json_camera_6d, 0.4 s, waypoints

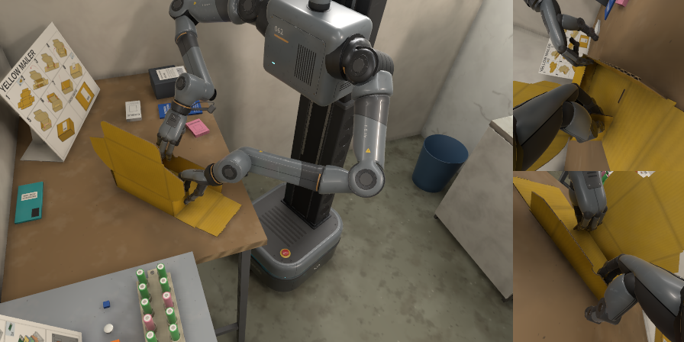R -282 -73 1272, -27 57 77, -36 69 -63, 52, tips 17 13 124, 27 82 125, 6 81 125, -13 40 67. L -215 85 1166, -44 81 38, 75 57 -34, 0, tips 15 -41 122, 24 -54 125, 6 -54 124, -13 -53 121. Base. Camera 1743, 5 -69 -72
{"right": {"position": [-0.282, -0.073, 1.272], "rotation": [0.894, 0.447, -0.021, -0.358, 0.686, -0.633], "gripper": 0.052, "thumb": [0.017, 0.013, 0.124], "index": [0.027, 0.082, 0.125], "middle": [0.006, 0.081, 0.125], "ring": [-0.013, 0.040, 0.067]}, "left": {"position": [-0.215, 0.085, 1.166], "rotation": [0.490, -0.133, 0.861, 0.752, 0.565, -0.341], "gripper": 0.000, "thumb": [0.015, -0.041, 0.122], "index": [0.024, -0.054, 0.125], "middle": [0.006, -0.054, 0.124], "ring": [-0.013, -0.053, 0.121]}, "base": [0.000, 0.000, 0.000]}

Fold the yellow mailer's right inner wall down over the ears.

{"right": {"position": [-0.281, -0.080, 1.243], "rotation": [0.907, 0.416, -0.063, -0.357, 0.682, -0.638], "gripper": 0.049, "thumb": [0.017, 0.013, 0.124], "index": [0.026, 0.078, 0.125], "middle": [0.006, 0.080, 0.125], "ring": [-0.013, 0.040, 0.067]}, "left": {"position": [-0.214, 0.096, 1.174], "rotation": [0.498, -0.146, 0.855, 0.757, 0.554, -0.346], "gripper": 0.000, "thumb": [0.020, -0.066, 0.110], "index": [0.023, -0.036, 0.117], "middle": [0.006, -0.046, 0.120], "ring": [-0.013, -0.050, 0.119]}, "base": [0.000, 0.000, 0.000]}
